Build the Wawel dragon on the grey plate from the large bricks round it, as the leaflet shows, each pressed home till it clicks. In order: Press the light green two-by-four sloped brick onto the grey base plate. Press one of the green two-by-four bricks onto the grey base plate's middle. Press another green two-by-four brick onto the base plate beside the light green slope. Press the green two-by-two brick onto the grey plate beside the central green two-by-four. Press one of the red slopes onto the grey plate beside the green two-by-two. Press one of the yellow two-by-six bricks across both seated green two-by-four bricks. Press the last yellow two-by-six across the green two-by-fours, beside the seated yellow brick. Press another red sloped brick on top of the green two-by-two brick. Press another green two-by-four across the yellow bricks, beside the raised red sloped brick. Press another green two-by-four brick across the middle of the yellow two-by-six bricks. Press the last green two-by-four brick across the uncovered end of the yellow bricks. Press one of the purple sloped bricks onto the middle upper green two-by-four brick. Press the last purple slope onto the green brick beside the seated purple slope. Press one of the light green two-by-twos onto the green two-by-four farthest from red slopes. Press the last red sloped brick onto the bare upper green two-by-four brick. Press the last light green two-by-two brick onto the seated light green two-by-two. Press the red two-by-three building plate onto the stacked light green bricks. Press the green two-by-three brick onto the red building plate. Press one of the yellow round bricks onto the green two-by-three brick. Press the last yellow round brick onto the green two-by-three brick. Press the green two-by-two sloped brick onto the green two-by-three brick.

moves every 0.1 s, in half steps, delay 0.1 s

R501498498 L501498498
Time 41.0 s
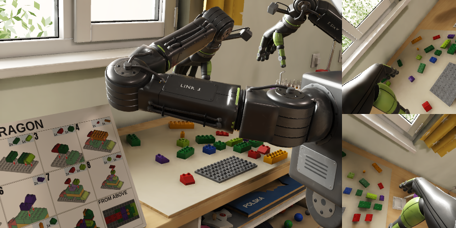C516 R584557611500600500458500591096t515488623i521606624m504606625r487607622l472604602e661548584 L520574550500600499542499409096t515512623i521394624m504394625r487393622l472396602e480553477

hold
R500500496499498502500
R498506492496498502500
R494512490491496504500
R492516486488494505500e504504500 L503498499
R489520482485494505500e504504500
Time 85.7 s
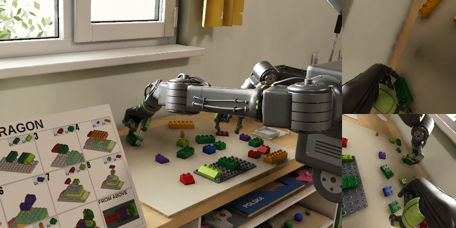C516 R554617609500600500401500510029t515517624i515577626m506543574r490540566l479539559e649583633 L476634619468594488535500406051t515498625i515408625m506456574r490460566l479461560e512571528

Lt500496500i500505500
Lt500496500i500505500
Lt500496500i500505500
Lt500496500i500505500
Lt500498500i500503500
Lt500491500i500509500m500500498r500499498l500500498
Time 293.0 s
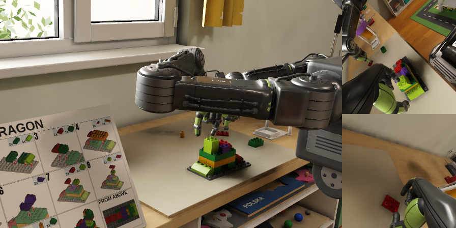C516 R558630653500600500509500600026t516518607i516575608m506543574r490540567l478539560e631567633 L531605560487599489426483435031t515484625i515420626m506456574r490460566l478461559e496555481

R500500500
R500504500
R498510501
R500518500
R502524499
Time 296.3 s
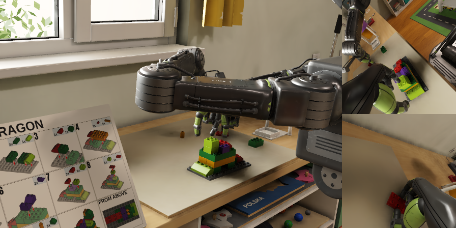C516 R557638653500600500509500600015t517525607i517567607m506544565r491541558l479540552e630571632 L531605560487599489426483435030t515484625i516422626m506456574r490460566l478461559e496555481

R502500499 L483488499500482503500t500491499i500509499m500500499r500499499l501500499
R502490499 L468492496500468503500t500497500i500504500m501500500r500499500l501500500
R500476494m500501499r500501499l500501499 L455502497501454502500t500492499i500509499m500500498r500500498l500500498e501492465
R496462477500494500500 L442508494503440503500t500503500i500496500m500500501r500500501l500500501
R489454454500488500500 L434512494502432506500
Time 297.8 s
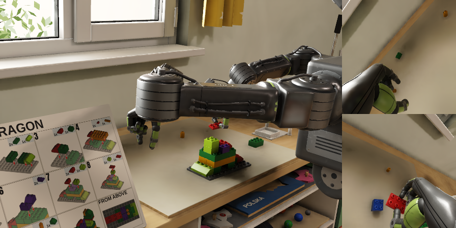C516 R545614605500600500466499594016t517525607i517567608m506545562r490542556l478542551e616560627 L487615556500599488565491425026t515481624i515425625m506456574r490460566l479461560e497556467

R476468392498470501500e441484459 L435526495510432505500
R474470393499472498500e441478456 L439528494511436504500
R478476403499474498500 L449526493510444505500
R481480416498478501500 L461524494508456503500e498510525
R486488435498482501500 L475522498505470503500
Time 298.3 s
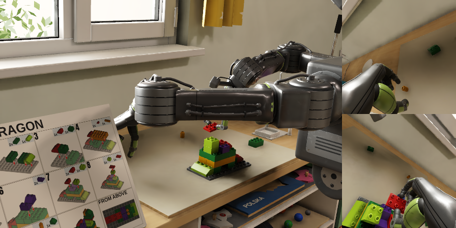C516 R538606576501600500442500581016t517525607i518567608m506545562r490543556l478542551e600556616 L469623555501600498597499475026t515481624i515425625m506456574r490460566l479461560e496561474

R492496454500488500500 L486516499503482503500
R498508476500494500500 L497510500501492502500
R501516492498498501500
R502514499 L503498500500500500500
R503506500
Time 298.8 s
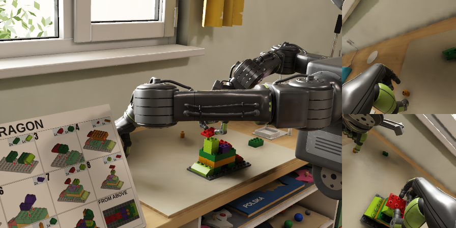C516 R535607565500600500434500575016t517525607i518567608m506545562r490543556l478542551e595557610 L465628555500600501600500491026t515481624i515425625m506456574r490460566l479461560e496563477

R503502500
hold
hold
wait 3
R504498502
L503496500
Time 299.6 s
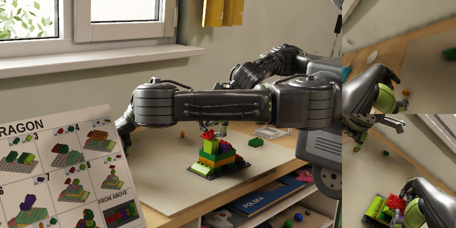C516 R535608565500600500434500575016t517525607i518567608m506545562r490543556l478542551e595558611 L465628555500600501600500491026t515481624i515425625m506456574r490460566l479461560e496563477

hold
hold
R503498500494500505500
R504500502486502512500
R505500503480502514500
R504502502482502513500
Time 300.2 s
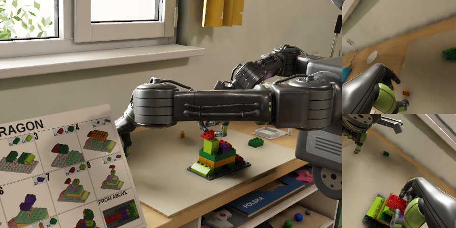C516 R535609566495600493435502576016t517525607i518567608m506545562r490543556l478542551e599561614 L465627555500600501600500491026t515481624i515425625m506456574r490460566l479461560e496563477

R504504502489502509500
R503506500
R502506499
R502506499
R503506500
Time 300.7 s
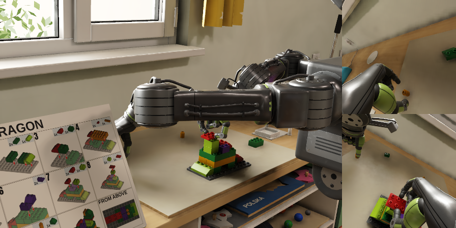C516 R535610565489599487435504576016t517525607i518567608m506545562r490543556l478542551e601563616 L465627555500600501600500491026t515481624i515425625m506456574r490460566l479461560e496563477

R503504500
R503504500
R503506500e499498498
hold
hold
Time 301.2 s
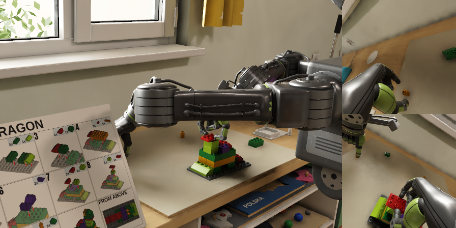C516 R535611565489599487435503576016t517525607i518567608m506545562r490543556l478542551e601563616 L465627555500600501600500491026t515481624i515425625m506456574r490460566l479461560e496563477

R503504500
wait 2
R503502500t500503499i500496498
R503498500t500501500i500499500
R503490500t500498500i500502500
R503476500499500498500t500495501i500504500
R504456499496498495500t498489502i499512500m500499503r500499502l500499501
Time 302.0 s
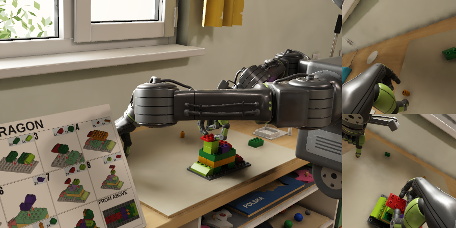C516 R535611565490599487435504576017t517525607i518567608m506545562r490543556l478542551e601563616 L465628555500600501600500491026t515481624i515425625m506456574r490460566l479461560e496563477

R507444496492498491500t498487510i498518514m500499506r500497503l501498505
R517458483497498487500t499484515i498520518r500498506l500499504e489468491 Le500502500
R526480469507496484500t500486514m500500506r500499504l501498504e475454474
R531492460513496481500t502491508m500500506r500500503l500499504e470448468
R531494463511496482500t501498502m500499505r500500502l501499504e473448465
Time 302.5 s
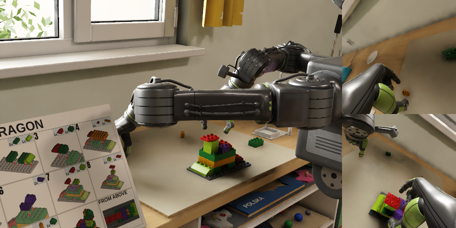C516 R539602562499599485434511575048t516505622i516592625m506544569r490540561l478540555e599555614 L465627555500600500600500491026t515481624i515425625m506456574r490460566l479461560e496563477

R520502477506498489500t500499500i499500500r500500502e483462475
R510510494t498499500r500500502e495484491
R503512500t498499500m500500501r500500502l500500501e497498497
R501512502r500500502
R503516500
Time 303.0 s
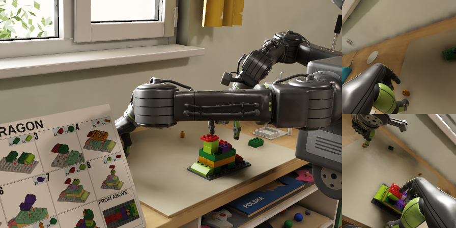C516 R543603557508599491434512574052t515501624i515592625m506543574r490540564l479539559e595547609 L465627555500600501600500491026t515481624i515425625m506456574r490460566l479461560e496563477

R504520499
R504524499
R504530499i501500500
hold
hold
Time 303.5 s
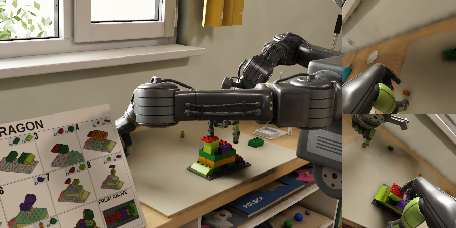C516 R543606557505600493434509575051t515501624i513592625m506543574r490540566l479539559e594548609 L465627554500600501600500491026t515481624i515425625m506456574r490460566l479461560e496563477

R506512500i502501501
R507498499i503501501
R504484499
R503472500
R504476499
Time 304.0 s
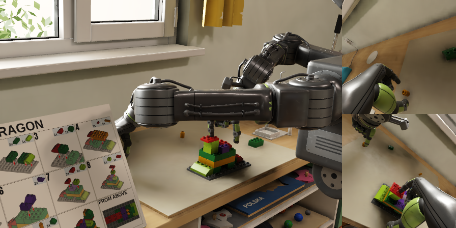C516 R543605557507599492434511575052t515501624i516593626m506543574r490540566l479539559e594548609 L465628555500600500600500491026t515481624i515425625m506456574r490460566l479461560e496563477

R504488499i499500500
hold
hold
R503498500
Rt500498500i499502500
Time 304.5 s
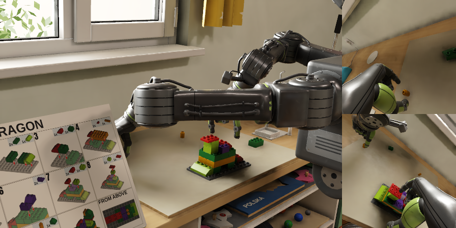C516 R543602557508599491434512574052t515501624i515593626m506543574r490540566l479539559e595547609 L465627555500600501600500491026t515481624i515425625m506456574r490460566l479461560e496563477

Rt501494500i500506500
Rt500490500i500510499
Rt500489499i500510498
hold
Rt500496499
hold
